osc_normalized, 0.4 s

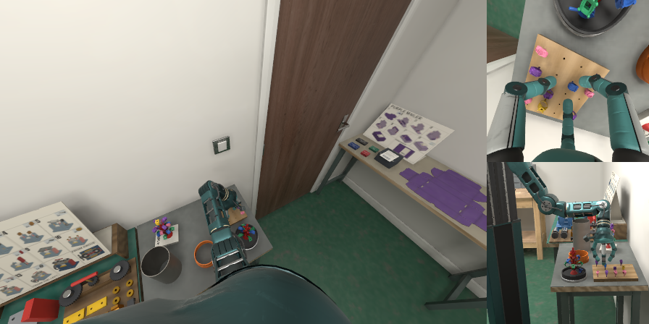R 463 238 74, 0 0 -100, -70 72 0, 44, tips 0 -30 152, 26 15 153, -26 15 153. Base. Head 20 47. Camera 105 27 880, 64 23 -73, 34 -94 0

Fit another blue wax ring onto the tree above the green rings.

[0.000, -0.047, -0.022, 0.115, 0.018, 0.355, 0.41, 0.000, 0.000, 0.000, 0.000, 0.000, 0.000, 0.000, 0.000, 0.000, 0.000, 0.000, 0.000, 0.000, 0.000]
